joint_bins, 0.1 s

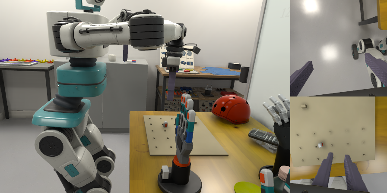R joints 96 40 -91 108 -84 92 -99, 428 -153 185, -1 0 -100, -22 -98 0, 28. L joints 109 101 -75 139 -65 115 -137, 220 381 275, 0 0 -100, 0 -100 0, 128. Torso joints 324. Base. Camera 265 -973 432, 7 95 -29, 100 -5 5

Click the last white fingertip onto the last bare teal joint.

121 116 124 122 121 122 113 56 128 128 128 128 128 128 128 255 128 128 128 128
